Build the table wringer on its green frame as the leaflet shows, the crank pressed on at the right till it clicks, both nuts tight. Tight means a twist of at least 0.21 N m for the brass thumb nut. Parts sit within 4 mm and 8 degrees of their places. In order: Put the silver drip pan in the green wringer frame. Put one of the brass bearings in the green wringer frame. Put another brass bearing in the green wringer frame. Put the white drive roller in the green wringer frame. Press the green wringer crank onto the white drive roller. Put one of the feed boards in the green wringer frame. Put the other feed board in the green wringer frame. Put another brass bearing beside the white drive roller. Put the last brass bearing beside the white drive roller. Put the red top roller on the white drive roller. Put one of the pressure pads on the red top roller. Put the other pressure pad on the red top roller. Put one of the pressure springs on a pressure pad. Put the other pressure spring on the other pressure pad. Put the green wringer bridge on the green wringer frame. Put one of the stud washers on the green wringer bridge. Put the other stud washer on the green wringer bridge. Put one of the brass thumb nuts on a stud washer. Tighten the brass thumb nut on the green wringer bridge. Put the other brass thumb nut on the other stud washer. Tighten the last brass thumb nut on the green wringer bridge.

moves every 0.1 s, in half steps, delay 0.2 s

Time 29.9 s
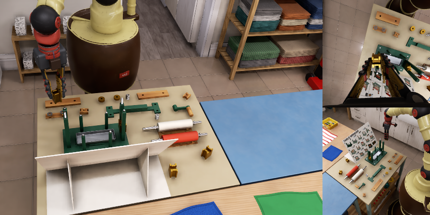C543 R425689465499600500587500549025e440573558

R531514474499528498500
R513534490497514500500
R501538504499506498500
R498528507
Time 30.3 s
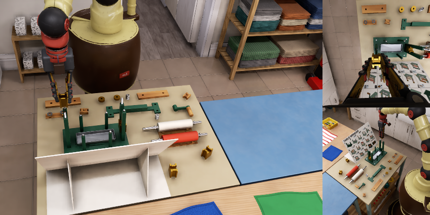C543 R432691458499600500596501528025e442576553

R498520504
R501516504
R501506502
R502498503498500501500
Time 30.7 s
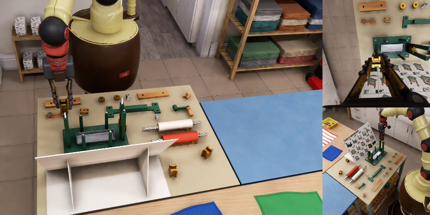C543 R431697458500600500596500527025e442578551

R500494503
hold
hold
hold
